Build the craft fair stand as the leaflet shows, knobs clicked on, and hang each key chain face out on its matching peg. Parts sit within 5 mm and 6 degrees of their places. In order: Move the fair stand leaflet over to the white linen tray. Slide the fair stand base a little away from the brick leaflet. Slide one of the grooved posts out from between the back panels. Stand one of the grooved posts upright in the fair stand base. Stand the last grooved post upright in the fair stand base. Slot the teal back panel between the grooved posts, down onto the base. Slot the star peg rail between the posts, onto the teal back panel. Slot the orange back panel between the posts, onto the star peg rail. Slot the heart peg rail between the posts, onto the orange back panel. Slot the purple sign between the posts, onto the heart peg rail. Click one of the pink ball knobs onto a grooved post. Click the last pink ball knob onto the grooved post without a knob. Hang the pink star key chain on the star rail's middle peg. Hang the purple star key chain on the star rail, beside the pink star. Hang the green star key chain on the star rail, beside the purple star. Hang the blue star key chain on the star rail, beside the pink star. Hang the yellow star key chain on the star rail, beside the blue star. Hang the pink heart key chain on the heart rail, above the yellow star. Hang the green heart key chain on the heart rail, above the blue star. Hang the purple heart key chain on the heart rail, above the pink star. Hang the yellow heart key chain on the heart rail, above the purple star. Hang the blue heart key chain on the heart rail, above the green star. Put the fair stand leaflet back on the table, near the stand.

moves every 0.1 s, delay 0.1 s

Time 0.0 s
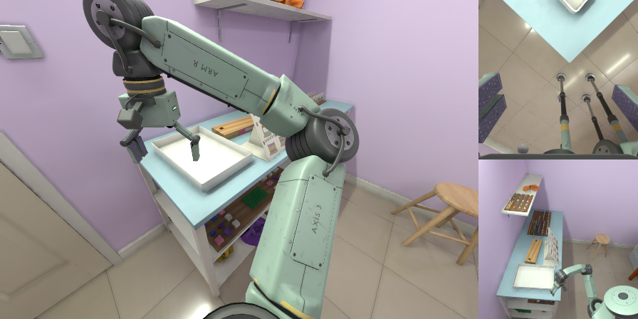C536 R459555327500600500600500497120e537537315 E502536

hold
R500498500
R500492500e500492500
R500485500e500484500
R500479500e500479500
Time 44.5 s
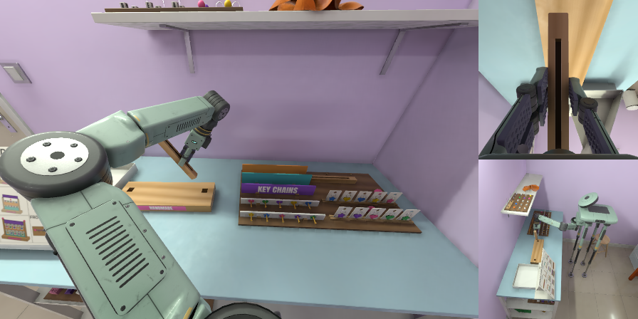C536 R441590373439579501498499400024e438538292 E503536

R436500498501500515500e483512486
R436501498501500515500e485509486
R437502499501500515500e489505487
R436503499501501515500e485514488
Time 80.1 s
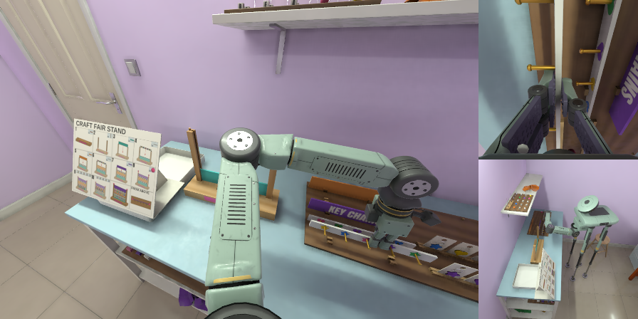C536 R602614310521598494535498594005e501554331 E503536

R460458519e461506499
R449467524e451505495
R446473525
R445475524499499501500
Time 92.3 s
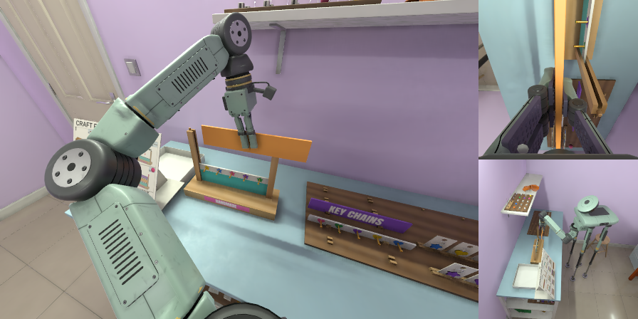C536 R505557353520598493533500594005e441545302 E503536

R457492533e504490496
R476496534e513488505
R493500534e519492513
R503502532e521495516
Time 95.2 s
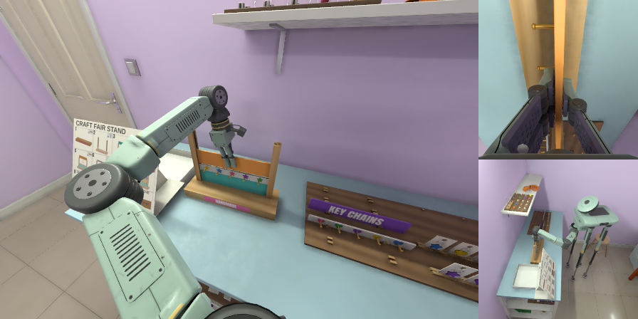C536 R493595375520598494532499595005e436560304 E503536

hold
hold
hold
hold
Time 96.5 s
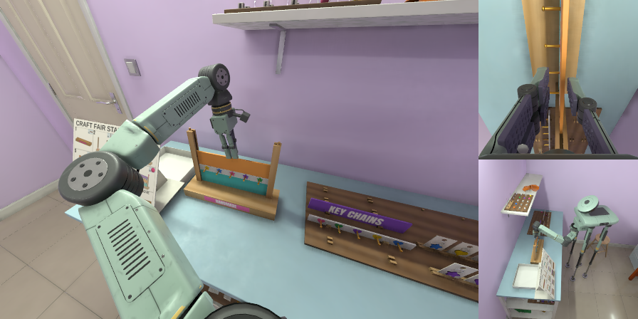C536 R496580371520598494532499595022e438553303 E503536

R542505454499501500500e495495492
R546507452e499495496
R548509454e503494500
R551510457
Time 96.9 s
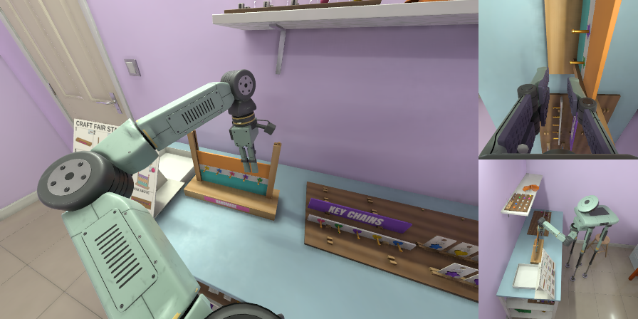C536 R514582352519598494533499594022e437550300 E503536

R553511461499501499500
R555514466e522507526
R556515470e529508531
R560517474e538510536
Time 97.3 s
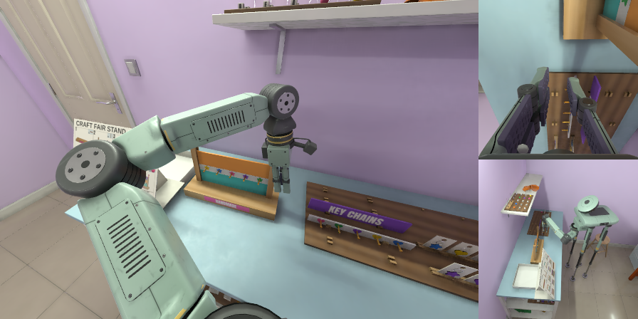C536 R536587335519598494533499594022e443548306 E503536

R561517478e544509536
R560519483500501499500
R561520488500501499500
R563522492
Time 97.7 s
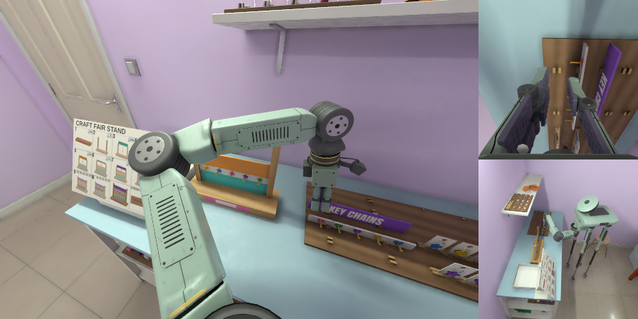C536 R562594325519598493534500594022e462550320 E503536

R563522497
R561522500
R560524502
R555528503
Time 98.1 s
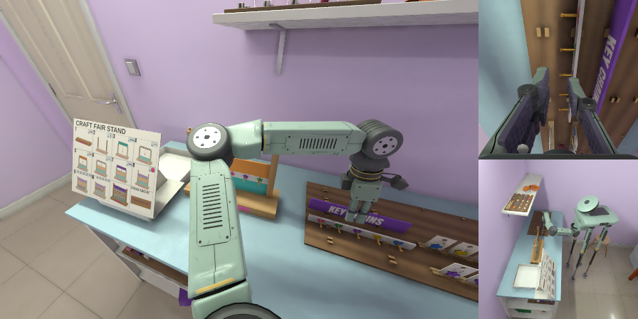C536 R589604323519598493535500594022e488550329 E503536

R545531503
R526530502501501499500
R511526501
R502514502
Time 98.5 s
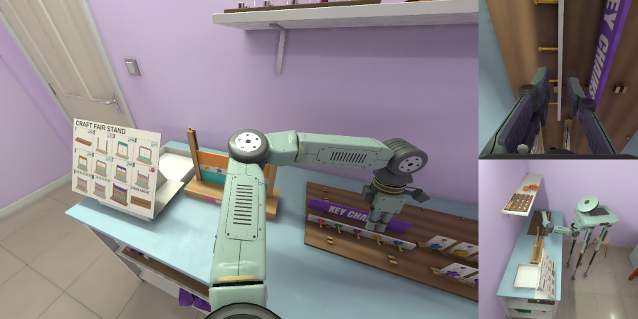C536 R608616323519598493535500594022e506556332 E503536

R500505501
hold
hold
R500513500
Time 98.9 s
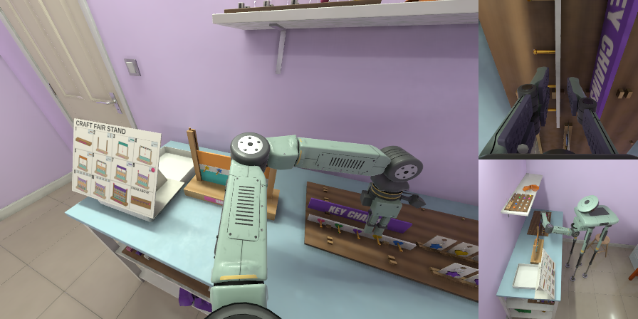C536 R609620324519598493536499593022e507558332 E503536

R500524500499500500500
R501524500
R501516500
R499509500
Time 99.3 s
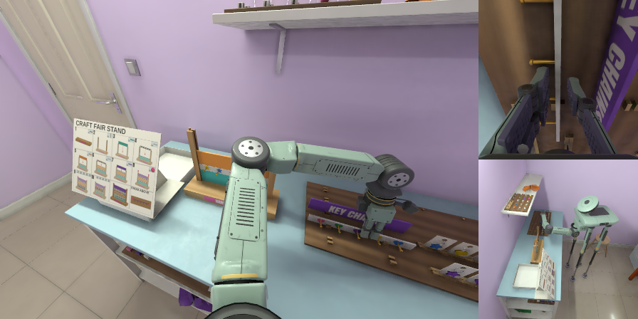C536 R609628324519598492536500593022e507562333 E503536

hold
hold
R501499500500499500478
hold
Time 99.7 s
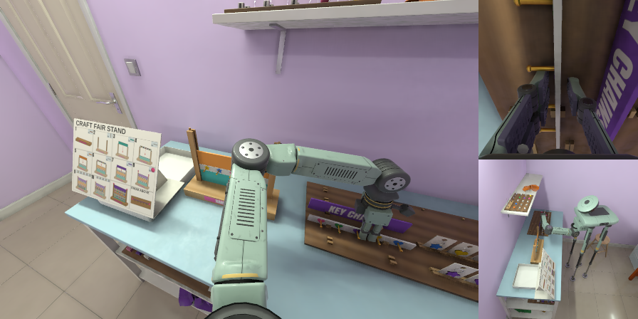C536 R609630324519598492536500593022e507563333 E503536

R500500500
hold
hold
hold
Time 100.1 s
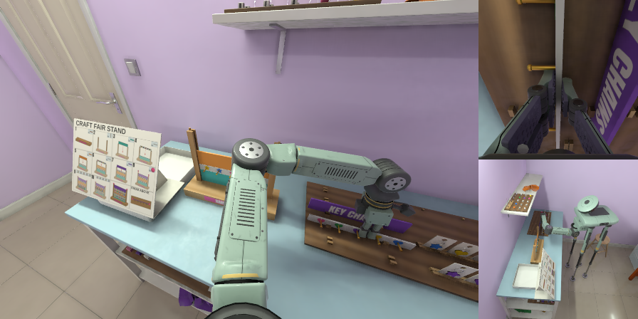C536 R609630324519598493535500594006e507563333 E503536

hold
hold
hold
hold
R500485500
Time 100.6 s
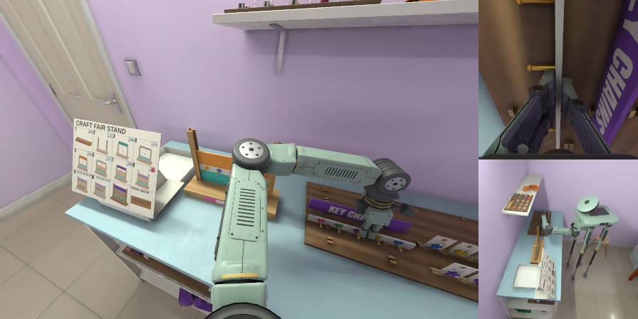C536 R609630324519598493535500594005e507563333 E503536

R499467500
R495452502
R488444504
R474446507
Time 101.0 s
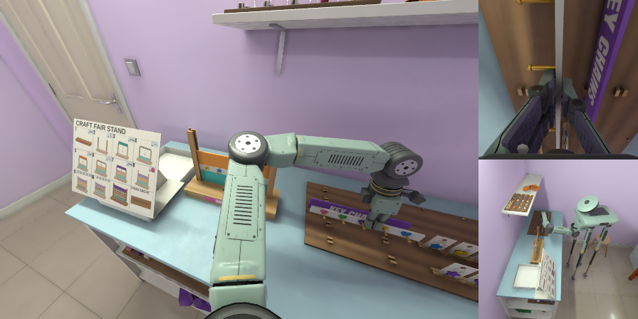C536 R606611325520598493535500594005e504554331 E503536

R461453511e465491496
R451460515e458502498
R447467517e455502495
R445469517
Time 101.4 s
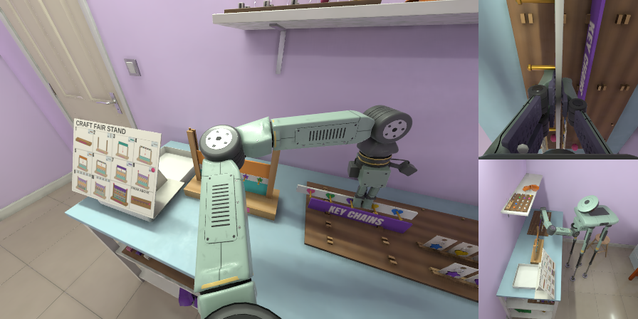C536 R587593331520598493535500594005e486552329 E503536

R443470517
R443472517500499501500
R443473518
R441474518e461495480
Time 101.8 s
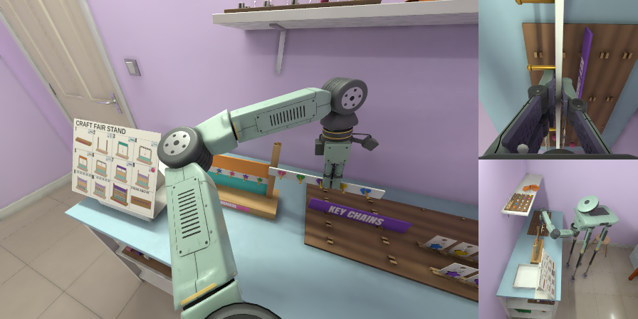C536 R565581337520598493534499594005e471550324 E503536

R441475518e464493478
R441476518
R440477519
R441479518500499501500
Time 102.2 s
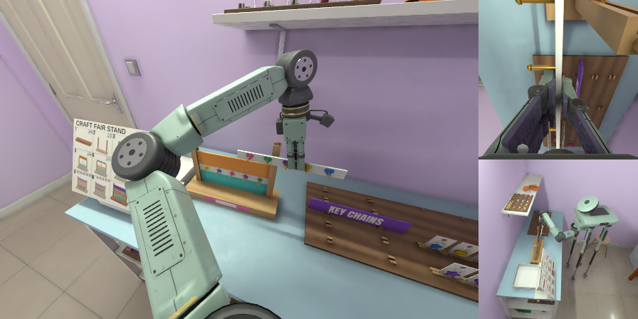C536 R540570345521598493534499594005e455549315 E503536

R440480519e476498480
R439482519e479493478
R439483520e481484472
R444485522e488485478
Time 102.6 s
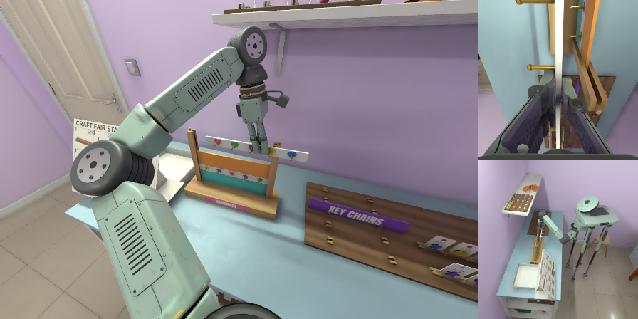C536 R514561353520598493533500594005e444548307 E503536

R454488525500499500500
R473495530
R491500533
R503502531
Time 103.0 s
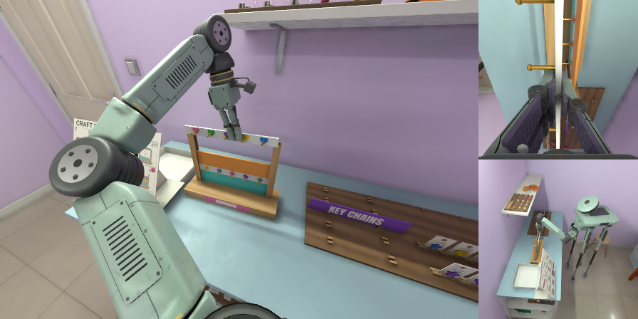C536 R498557364521597493532500595005e442545303 E503536

R506502525
R504502514
R502501505
hold
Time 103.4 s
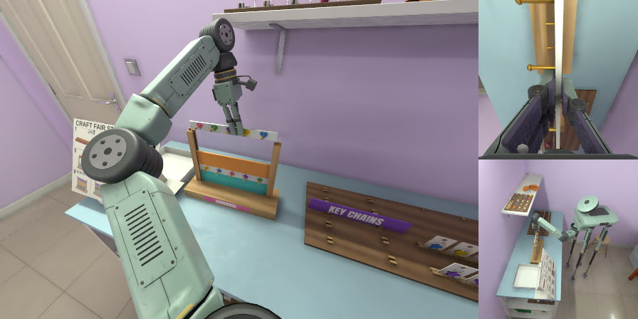C536 R499558373520598493532500595005e449544309 E503536

hold
R500506500
R501510499
R500509500
